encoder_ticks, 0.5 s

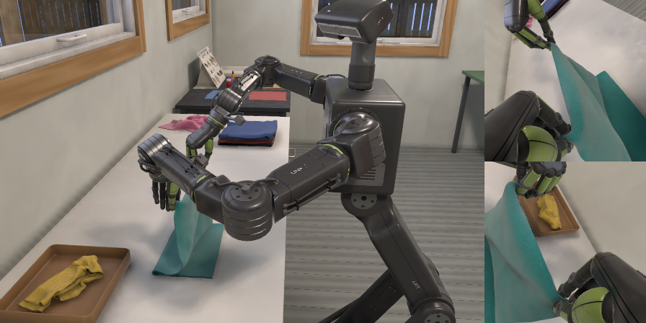R joints 101 41 -103 117 64 -55 49, 470 -71 1011, 4 -4 -100, 81 59 1, 0, tips 18 42 124, 22 55 127, 3 46 125, -13 47 122, -28 49 109. L joints 73 47 -69 91 103 -70 -46, 497 154 991, 3 1 -100, -9 100 0, 0, tips 13 -48 122, 22 -51 126, 3 -45 125, -13 -47 122, -28 -49 109. Torso joints 452. Base. Camera 188 1138 1534, 12 -92 -38, -99 -12 0
3196,2513,871,3379,2779,1423,2610,0,18,42,124,22,55,127,3,46,125,-13,47,122,-28,49,109,2881,2577,1259,3088,3218,1248,1524,0,13,-48,122,22,-51,126,3,-45,125,-13,-47,122,-28,-49,109,452,0,0,2048

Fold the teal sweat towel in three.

3218,2498,894,3287,2870,1424,2512,0,20,78,105,19,30,116,6,37,119,-13,48,122,-28,50,109,2924,2504,1272,2959,3242,1182,1475,1,20,-78,104,19,-29,115,6,-37,120,-13,-47,122,-28,-50,109,452,0,0,2048
